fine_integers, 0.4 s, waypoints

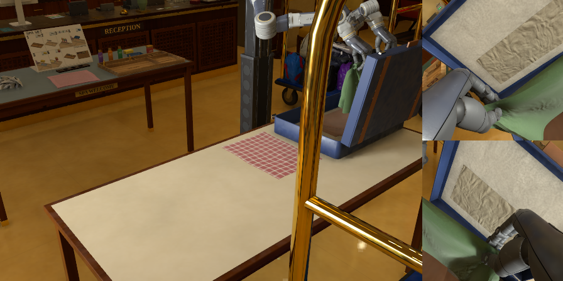R 618 -72 336, -4 13 -99, 97 25 0, 3, tips 16 31 124, 22 50 125, 6 49 125, -13 48 122, -27 84 110. L 598 112 337, 0 -3 -100, -100 -2 0, 3, tips 16 -39 123, 23 -55 127, 4 -60 123, -13 -51 122, -28 -87 110. Base. Camera 1686 -1683 866, -72 54 -43, 60 80 -2
61818,-7226,33621,-18635,-23940,-1178,313,1624,3104,12440,2166,4956,12544,593,4878,12501,-1257,4773,12214,-2741,8430,10968,59798,11205,33715,22270,-21837,286,331,1643,-3891,12289,2283,-5469,12694,429,-5975,12330,-1257,-5123,12207,-2809,-8746,10979,0,0,0

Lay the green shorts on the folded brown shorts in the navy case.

64911,-7193,28165,-19601,-23096,-1367,0,2061,7171,10434,1846,2582,11344,505,3838,11933,-1239,4749,12174,-2740,8435,10966,64413,11789,28241,21261,-23115,-5,0,2058,-7348,10387,1766,-2573,11279,446,-5502,12116,-1238,-4969,12138,-2761,-8857,10974,-22,4,-4
